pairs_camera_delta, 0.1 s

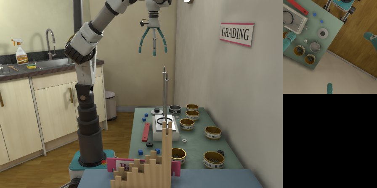R 75 -261 1294, 2 95 33, -1 -33 95, 175, tips 0 -96 200, 83 48 200, -83 48 200. Base. Camera 569, -2 -95 -33

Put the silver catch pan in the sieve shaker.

position x=-1 y=-1 z=+1 rotation rx=+0.0 ry=+0.0 rz=-0.1 | base forward=+1 left=+29 turn_left=+0.0
